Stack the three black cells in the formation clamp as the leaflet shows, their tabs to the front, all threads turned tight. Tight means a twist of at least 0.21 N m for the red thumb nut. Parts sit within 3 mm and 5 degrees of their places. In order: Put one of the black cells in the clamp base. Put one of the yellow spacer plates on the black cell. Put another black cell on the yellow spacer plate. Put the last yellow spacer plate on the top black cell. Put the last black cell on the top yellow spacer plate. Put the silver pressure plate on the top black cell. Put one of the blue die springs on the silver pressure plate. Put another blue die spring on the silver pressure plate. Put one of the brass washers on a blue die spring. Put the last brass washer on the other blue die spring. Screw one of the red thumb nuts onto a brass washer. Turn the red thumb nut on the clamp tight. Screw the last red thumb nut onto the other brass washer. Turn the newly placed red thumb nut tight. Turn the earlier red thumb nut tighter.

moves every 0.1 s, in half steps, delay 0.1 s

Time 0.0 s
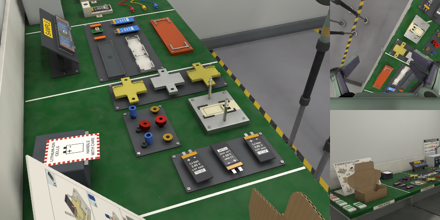C540 R559577473500600491431494428120e571552560

hold
B504502500
B515509500
B530517500
B542524500
B547526501
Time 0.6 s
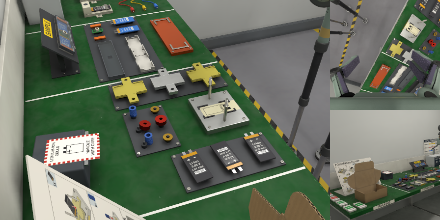C540 R552577467500600491431493428120e565552556

B544525501
B537521500
B525514500
B511506500
hold
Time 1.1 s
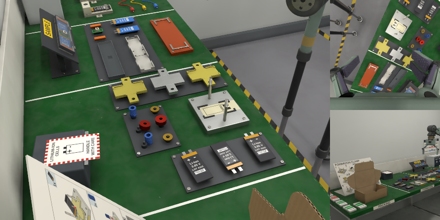C540 R533577454501600492431494428120e545552542

hold
hold
hold
hold
hold
R504506489499502502460
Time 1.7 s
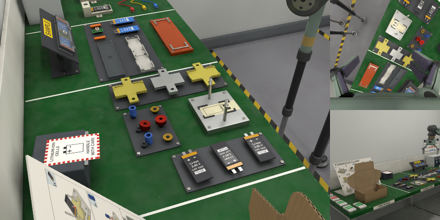C540 R534577454500600491431494428120e545552542

R509514473497506501460
R515526449495510502460e469516469
R521536427494516503460e458522453
R526546409491520504460e452526438
R529550399489522503460e452530427
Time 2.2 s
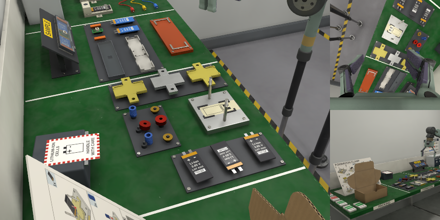C540 R537582444498599488426491434099e540554535

R532552394486522504462e454530419
R532554391486522504500e455536410
R533552392486520504500e463528410
R532552394487522502500e469534404
R532552394487522502500e477530407
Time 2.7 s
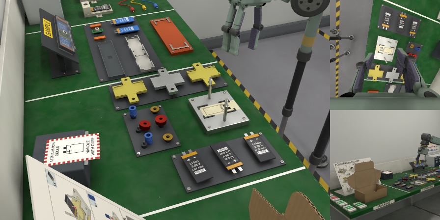C540 R545596417492598480415483451053e529562513

R529554397486520501500e489518413
R527562403486520501500
R523572419487518502500
R515578444490512501500
R509582464
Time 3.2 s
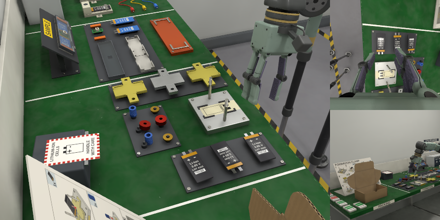C540 R553612391486595472407477470052e526566491

R503564483496502500500
R501542494498502499500
R500518500
R500506500
hold
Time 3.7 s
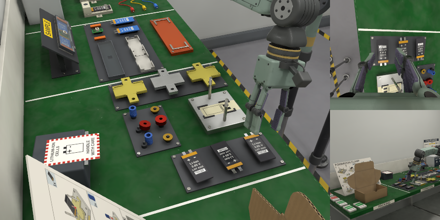C540 R555626386485594470406477473052e525572486

hold
hold
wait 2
R498506499505500498500
R498516496512500495500
R498528492522500489500
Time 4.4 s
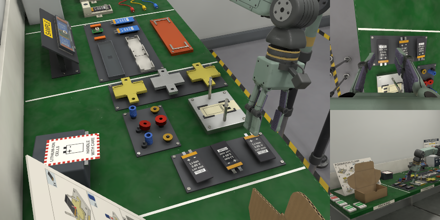C540 R555627386486595472406478473052e525572486

R496536491529500485500
R494538490532500484500
R494538490532500484500
R497532494519500490500
R499524497509500496500
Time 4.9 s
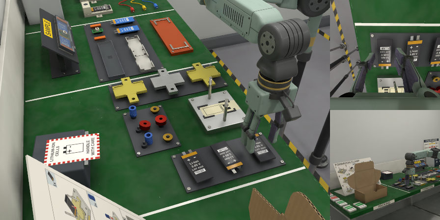C540 R553636384499600498405498470052e527576472

R500512500
R500504500
hold
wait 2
R500500500500500500483
hold
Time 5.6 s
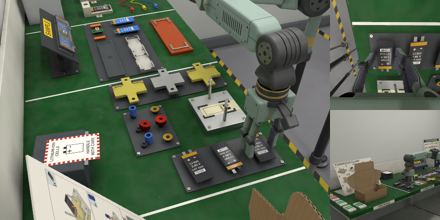C540 R553639383500600500405500470052e527578470

hold
hold
hold
hold
hold
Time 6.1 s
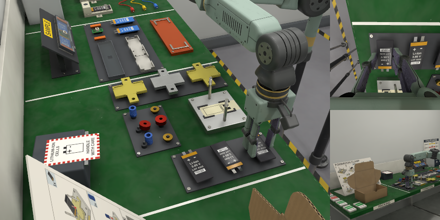C540 R553639383500600500405500470040e527578470

R500500500500500500493
R500500500500500500504
hold
hold
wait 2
R500486500
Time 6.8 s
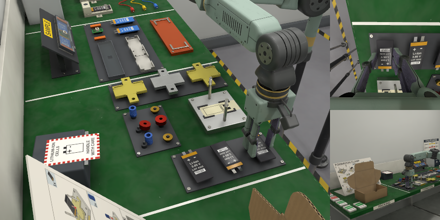C540 R553639383500600500405500470039e527578470

R500468500
R500440500
R499416502
R495402509500510500500
R489402519500524500500
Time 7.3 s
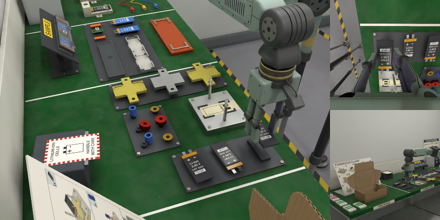C540 R553625384500600500405500470039e529573470

R481438538500546500500
R471478550501564498500
R466498559501574498500
R466502559500574500500e487504559
R469500558502574501500e484516557
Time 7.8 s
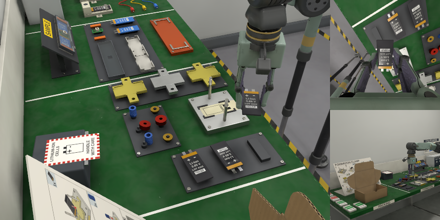C540 R547614396500600500402500521039e529563482

R466500559501576498500e492504560
R466500559501576498500e500486564
R466500559500576500500e499498562
R466500559502576501500e496512560
R467508557502572501500e500508557
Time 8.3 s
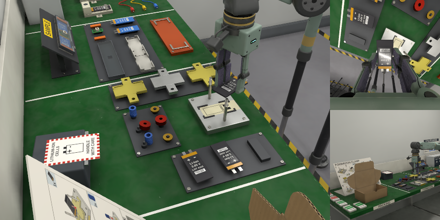C540 R538614411500600499438500579039e527564499

R475534544502554501500
R486564524500532500500
R495582509501514498500
R498582503
R500564500
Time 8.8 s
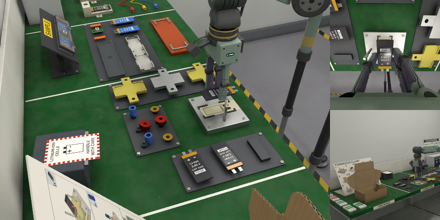C540 R533627419500600501470499595039e525568509

R500540500
R500518500
hold
R500500500
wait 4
R500502500
R501504498
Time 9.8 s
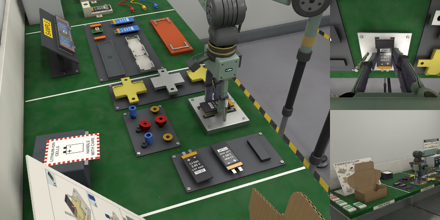C540 R533635419500600500469500595039e524573509

R501508498
R501508498
R502508501
R502508501
R500506500
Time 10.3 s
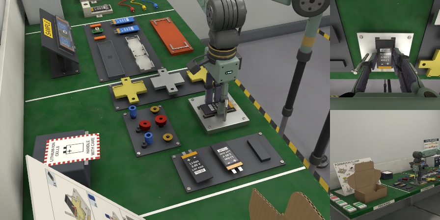C540 R533637419500600501469500595039e524573508

hold
hold
R500500500500500500510
R500500500500500500508
hold
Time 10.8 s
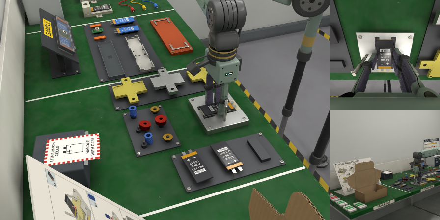C540 R533638419500600501469500595041e524574508

hold
hold
hold
R500488500
R500472500
R500444500
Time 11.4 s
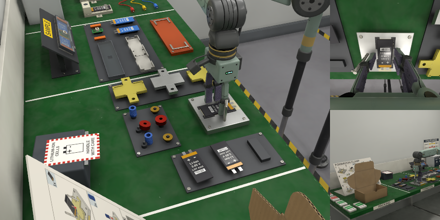C540 R533636419500600501469500595047e524573508

R499420502499498502500
R499408511499490502500e512468511
R498410524498476503500
R497444542498456508500
R495480557498438512500
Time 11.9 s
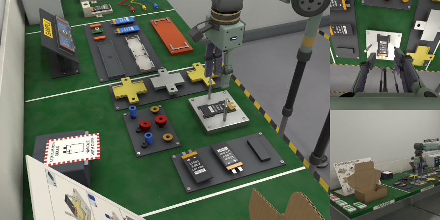C540 R533615422498600499458500591047e527566511

R493500565499430513500
R494502568501430514500
R495502566503430515500
R495500566505428516500e514538568
R495500566507428516500e520534566
